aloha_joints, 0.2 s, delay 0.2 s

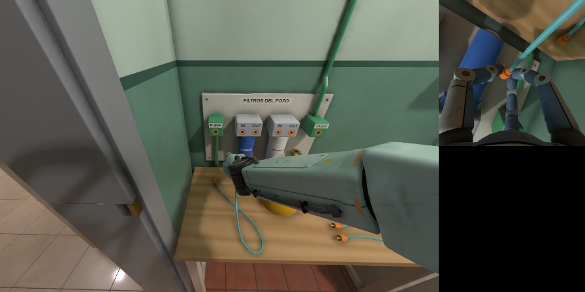R joints -26 -1 118 -102 21 21, 566 174 125, 82 6 -57, -6 100 2, 11, tips 0 -23 144, 5 5 145, -9 6 147. Torso joints 21. Base. Camera 111 213 523, 82 3 -57, 4 -100 0
[-0.456, -0.012, 2.053, -1.782, 0.371, 0.373, 0.08, 0.000, -0.023, 0.144, 0.005, 0.005, 0.145, -0.009, 0.006, 0.147, 0.021, 0.000, 0.000, 0.000]

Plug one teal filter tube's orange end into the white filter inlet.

[-0.438, -0.176, 2.096, -1.661, 0.377, 0.218, 0.00, 0.000, -0.014, 0.140, 0.000, -0.005, 0.140, -0.007, 0.004, 0.146, 0.021, 0.000, 0.000, 0.000]
